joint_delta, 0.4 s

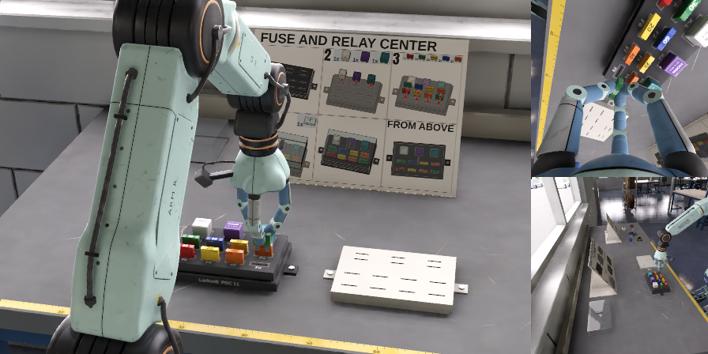R joints -3 16 101 -1 51 -4, 461 22 95, 0 0 -100, 99 13 0, 2, tips 0 -15 146, 4 4 145, -6 4 145. Torso joints 172. Base. Camera -665 -417 844, 82 31 -47, 34 -94 -3

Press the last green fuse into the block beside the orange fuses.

R496519514503468503522t500524485i473483475m527483476
